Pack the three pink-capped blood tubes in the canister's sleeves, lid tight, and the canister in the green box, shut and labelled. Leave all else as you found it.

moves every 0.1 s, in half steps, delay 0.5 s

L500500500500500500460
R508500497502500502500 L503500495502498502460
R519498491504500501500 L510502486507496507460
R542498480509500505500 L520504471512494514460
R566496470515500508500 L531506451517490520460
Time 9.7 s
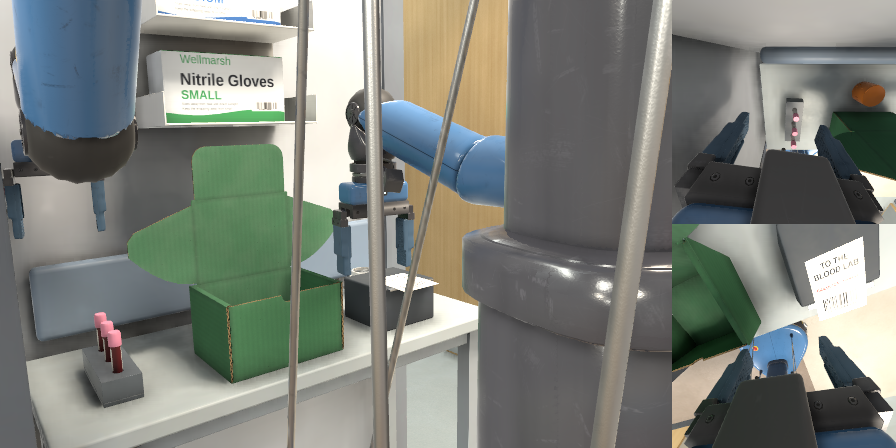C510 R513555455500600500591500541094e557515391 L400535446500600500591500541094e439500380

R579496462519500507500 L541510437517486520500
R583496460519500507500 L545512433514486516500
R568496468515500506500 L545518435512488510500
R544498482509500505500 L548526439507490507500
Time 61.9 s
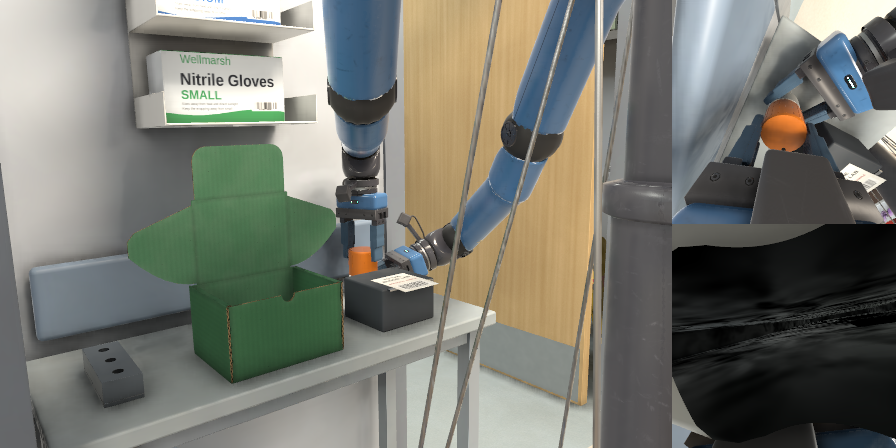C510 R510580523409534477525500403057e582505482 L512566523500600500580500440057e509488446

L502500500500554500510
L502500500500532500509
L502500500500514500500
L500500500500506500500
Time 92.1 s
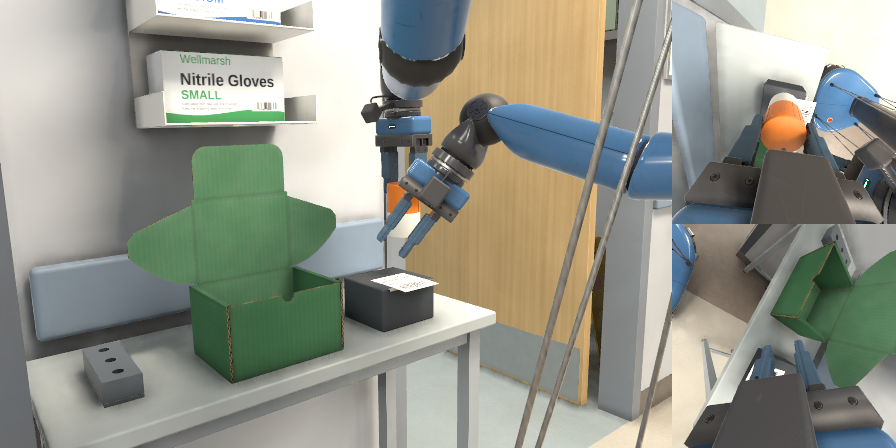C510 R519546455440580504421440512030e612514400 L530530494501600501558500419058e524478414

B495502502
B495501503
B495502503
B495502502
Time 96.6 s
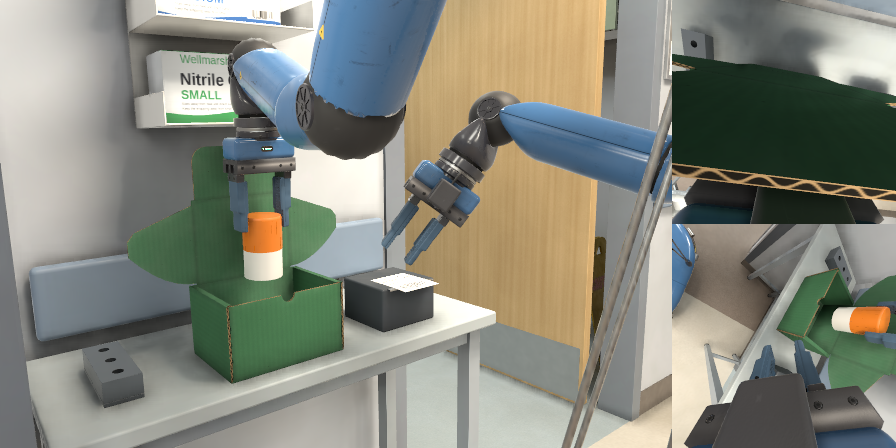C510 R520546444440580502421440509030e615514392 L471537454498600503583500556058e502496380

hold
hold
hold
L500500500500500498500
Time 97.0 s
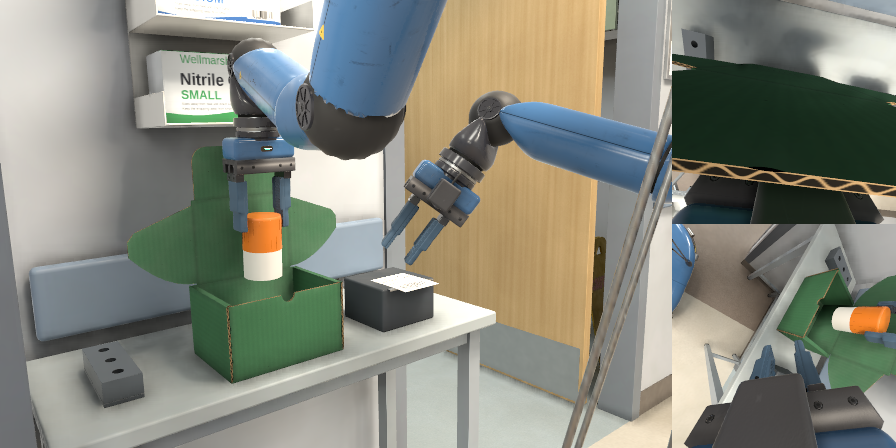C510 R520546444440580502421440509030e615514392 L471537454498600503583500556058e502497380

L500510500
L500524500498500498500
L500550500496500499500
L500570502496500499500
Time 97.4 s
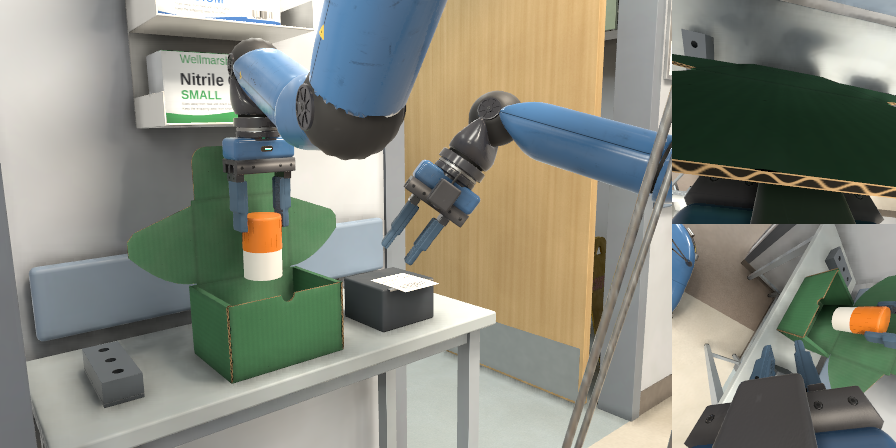C510 R520546444440580502421440509030e615514392 L471537454498600503583500556058e502497380

L500582502
L500582502
L500568500500500500500
L500550498
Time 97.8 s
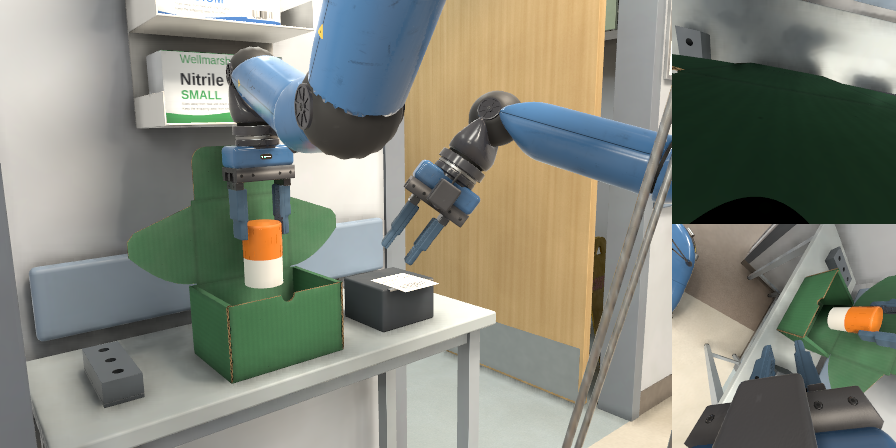C510 R520546444440580502421440509030e615514392 L470541454499600502583499556058e502496380

L500534498
L502522500500500500514
L502510500
L500504500
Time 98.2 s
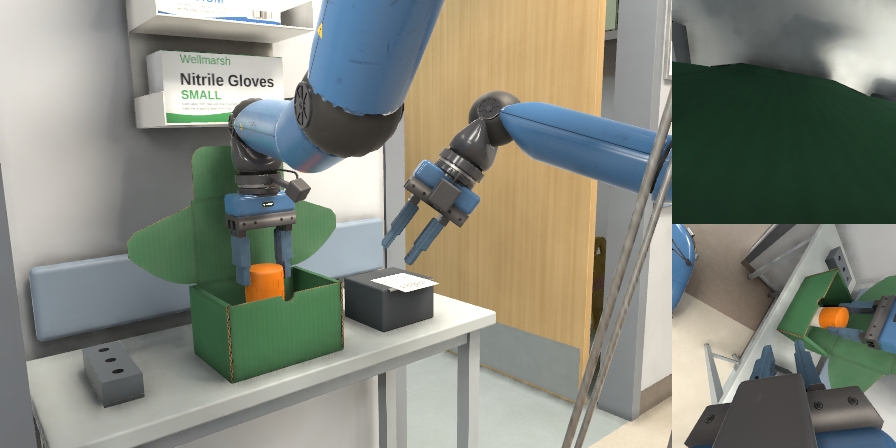C510 R519546444440580502421440509030e615514392 L470559455500600500583500556058e502496381

hold
hold
hold
hold
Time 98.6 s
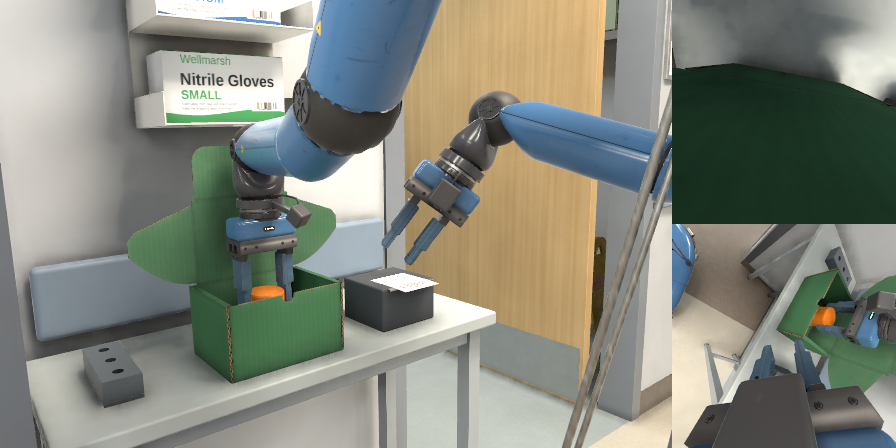C510 R520546444440580502421440509030e615514392 L471567454500600500583500556058e501495382

hold
R497496508496504499500 L500486500
R493490521492508497500 L500470500
R484482541485514494500 L500452500
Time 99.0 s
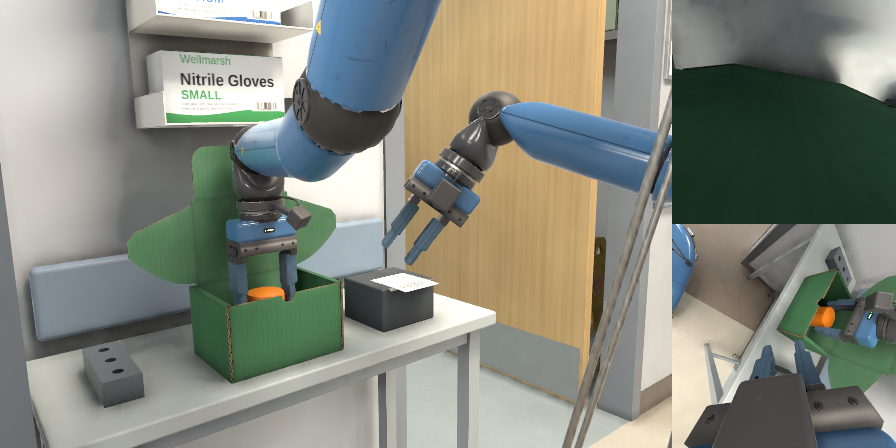C510 R520546444440580502421440509030e615514392 L470567454500600500583500556072e501495382

R476474558477522491500 L500440498500500500460
R468466573470528488500 L495444491502506502460
R464460584465532485500 L488452484505514503460
R463458590463534485500 L474450475510528503500
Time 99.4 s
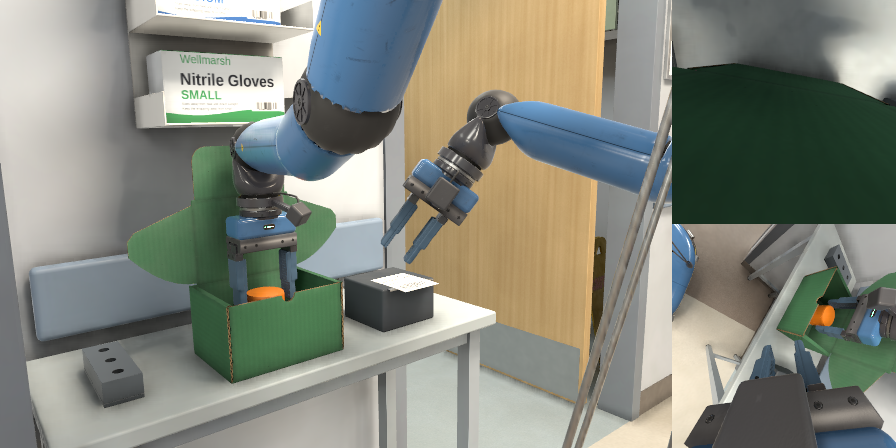C510 R519546445440580502420440511030e614514393 L470566454500600500583500556072e501495382

R463460590463534485500 L459444468515542504468
R462462586463534485500 L446446463517550506500
R461466582463532485500 L440450462517556506500
R464478570468528486500 L439454466517558506500
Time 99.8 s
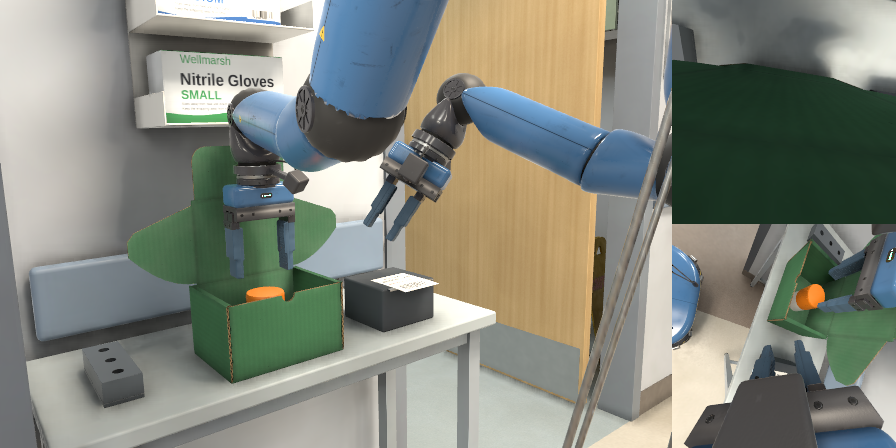C510 R513539459446584496421451537030e600516405 L470553453499600502585500553070e502497380

R467490553474522488500 L437456471517558506500
R475504536480516491500 L438460475517558504500
R479514521487512492500 L438462479516558502500
R483518510491508493500 L440468488514560502500
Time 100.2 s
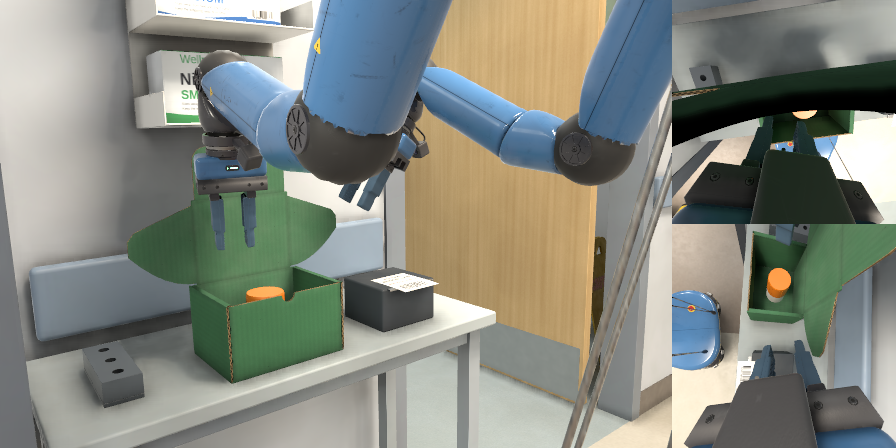C510 R506532477452587485429472565030e582510428 L461542447498599512596498528032e500501372

R486516504495504497500 L441476498510560501500
R492512501498502500500 L445484510508560499500
R498504500 L452494519505558495500
R502500500500500500500 L467508521501550494500
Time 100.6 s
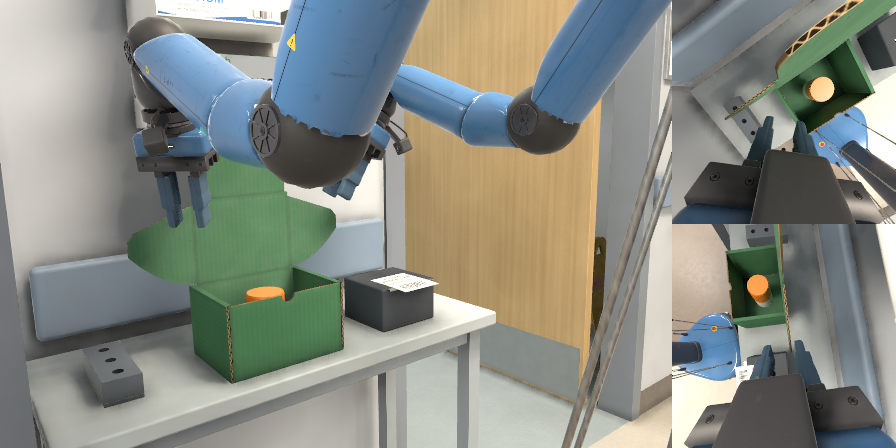C510 R499530490457587474440494580030e571500443 L448532441503597526599501484030e493502367

L479518519499540494500
L490522514499526496500
R500498500 L497518507500516498500
L500512502
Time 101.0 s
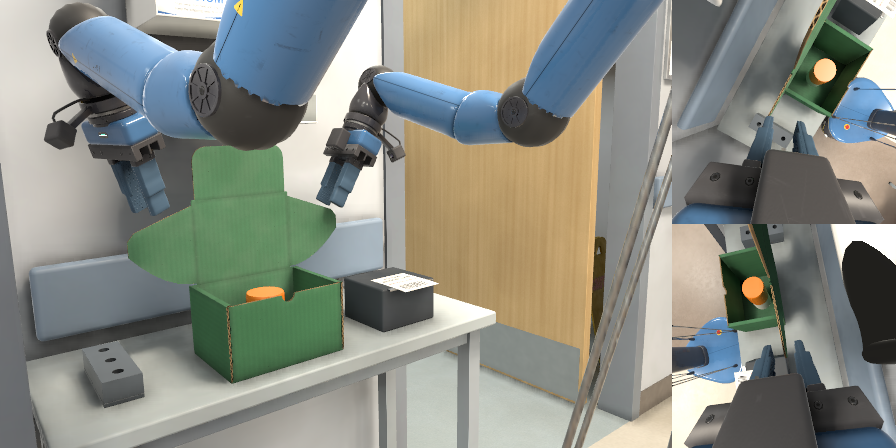C510 R496533491459586471443500582030e569497446 L433527441519594529578504437030e480493370

hold
hold
hold
L504506501500500500492
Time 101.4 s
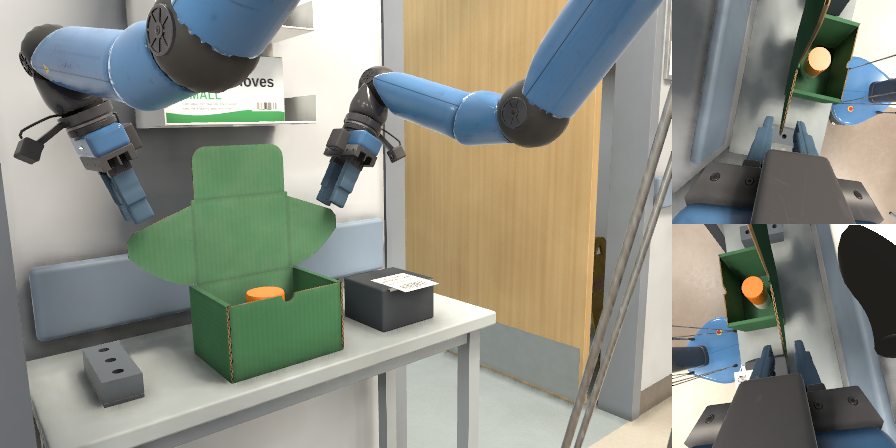C510 R496533491459587472443500582030e569497446 L429531445530593522558500419030e470480377

R500502500500500500492 L507512503
R497510496 L509522505
R495520495 L511530506498502500500
R495524495 L511524505
R497522494500500500478 L505514503500500500478
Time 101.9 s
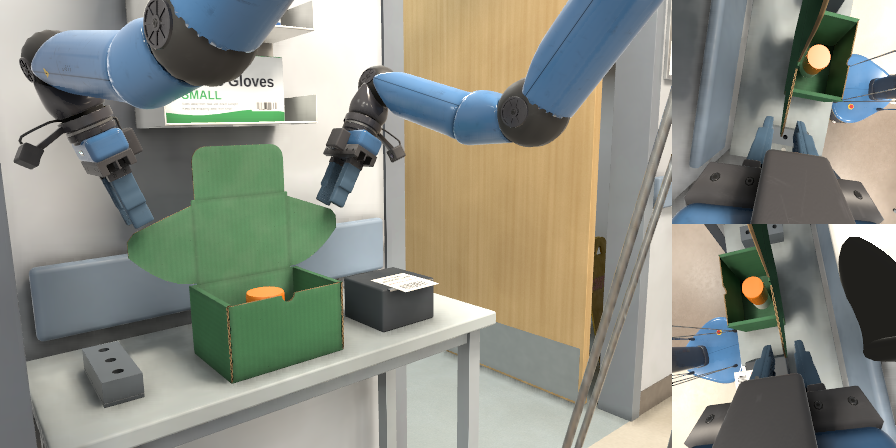C510 R496533491459587472443500582030e569497446 L429532445531593522557500418030e470479378

R497514496 L502508500
L502502500
R500502498
hold
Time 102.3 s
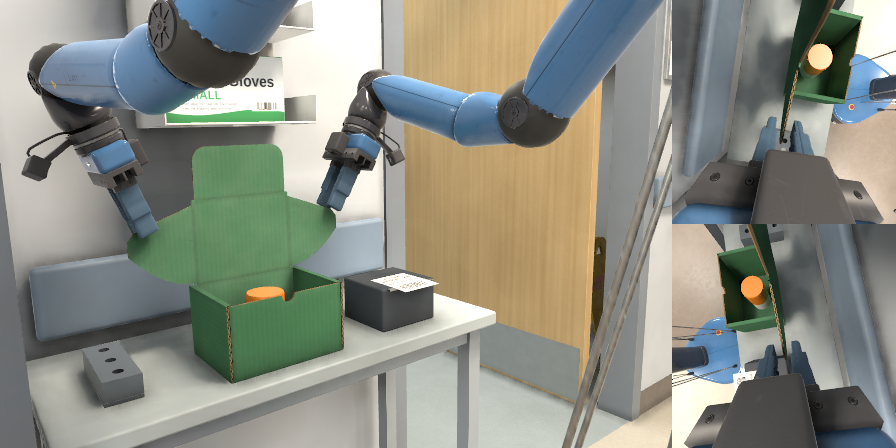C510 R496535491459586472443500582022e569497445 L430536446531593521557500418022e471479379

hold
R503504492500512500500 L503502495500490500500
R506504483500524500500 L507502491500478500500
R508504475500536500500 L514502484500464500500
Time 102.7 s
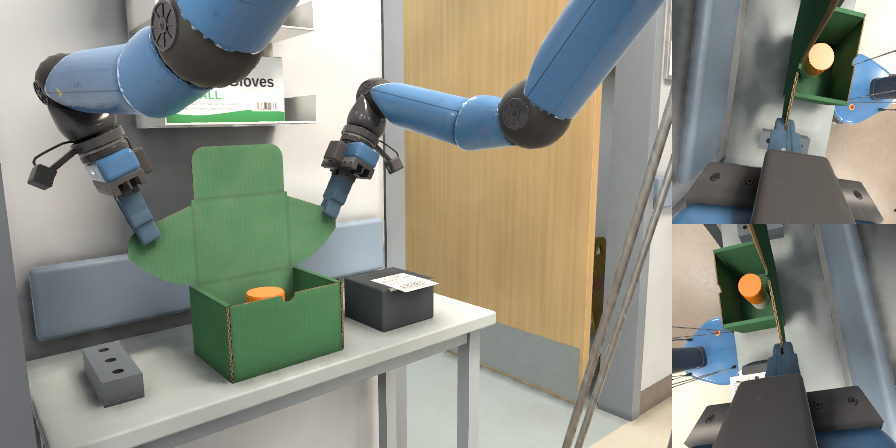C510 R495539490459586472443500582002e569498445 L431539446531593521556500417002e471479379

R510504470500544500500 L519502481500454500500
R509504464498550500500 L524502482500450500500
R507504463498552498500 L526502484500448500500
R502504461498554498500 L529502488500446500500
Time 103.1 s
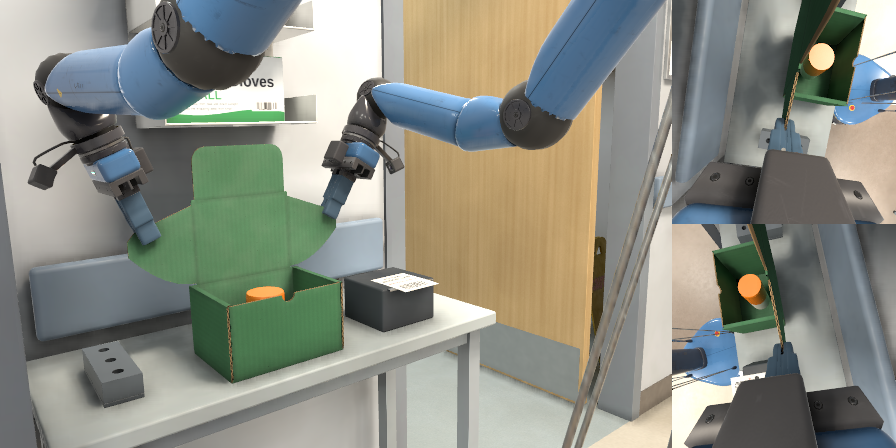C510 R495539490458587473446500584002e570499444 L432539446530593522559500419002e472481378

R501504462498554500500 L531502489500446498500
R497504462500552500500 L531502493498446498500
R493504463500552498500 L532502495498446498500
R489504463498554498500 L532502499498446498500
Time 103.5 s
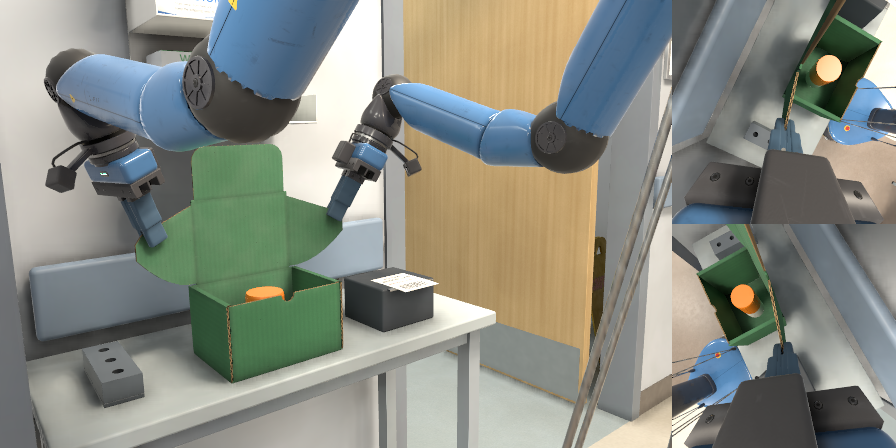C510 R498539484451586488476500597002e577507432 L435539442522593531581501441002e480493370

R487504466498554500500 L533502503498448498500
R483504468498552500500 L533502505500448498500
R479504469498552500500 L533504507500448500500
R480506471500552502500 L532504510502448500500
